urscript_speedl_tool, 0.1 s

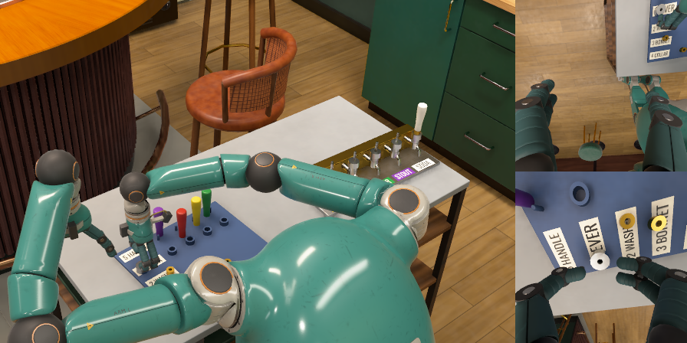R -243 1288 1263, 0 100 1, 51 1 -86, 39, tips 0 -29 129, 12 28 131, -12 27 131. L -322 1028 992, 1 100 0, 87 -1 50, 126, tips 0 75 145, 12 -74 147, -12 -74 147. Base. Camera 1335, 2 62 78, 100 -4 0

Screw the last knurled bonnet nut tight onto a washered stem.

speedl(in_tool([-0.001, -0.004, 0.078, 0.00, 0.00, 0.00]), a=5) # right
rq_move(177) # right
set_thumb([0.000, 0.000, 0.000]) # right
set_index([0.000, 0.000, 0.000]) # right
set_middle([0.000, 0.000, 0.000]) # right
speedl(in_tool([0.000, 0.000, 0.000, 0.00, 0.00, 0.00]), a=5) # left
rq_move(0) # left
set_thumb([0.000, 0.000, 0.000]) # left
set_index([0.000, 0.000, 0.000]) # left
set_middle([0.000, 0.000, 0.000]) # left
set_base([0.000, 0.000, 0.00])
